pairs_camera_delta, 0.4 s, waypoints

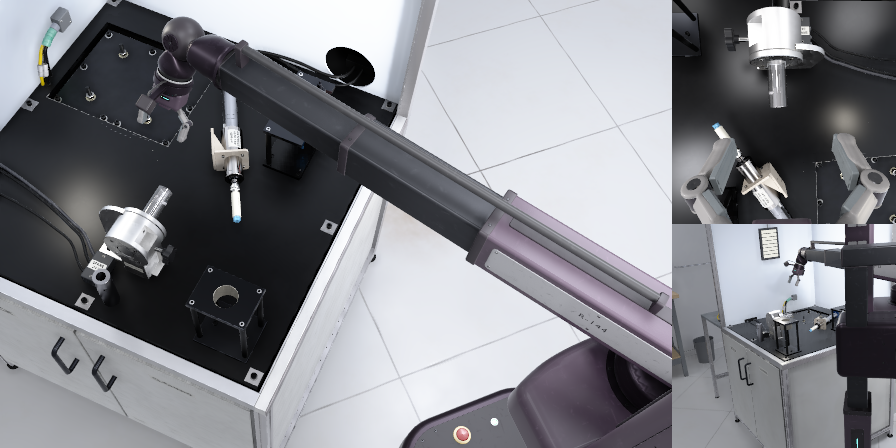R -326 -173 1421, -33 74 59, -90 -43 3, 70. Camera 1487, 7 -49 -87

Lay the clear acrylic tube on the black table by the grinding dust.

position x=-7 y=+52 z=+93 rotation rx=-0.7 ry=-0.5 rz=+0.2
